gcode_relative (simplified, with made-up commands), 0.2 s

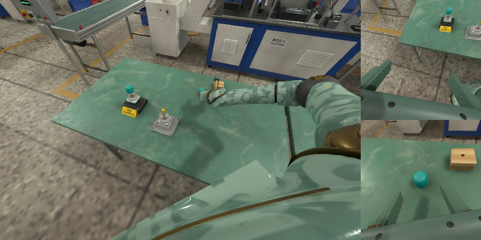R 583 -409 63, 78 -25 -57, -29 -96 1, 72. L 341 354 428, 65 -21 -73, -59 -74 -32, 110. Base. Head -26 54. Camera 125 -32 584, 53 -25 -81, -43 -90 0

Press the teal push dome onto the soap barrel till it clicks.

G4 P0
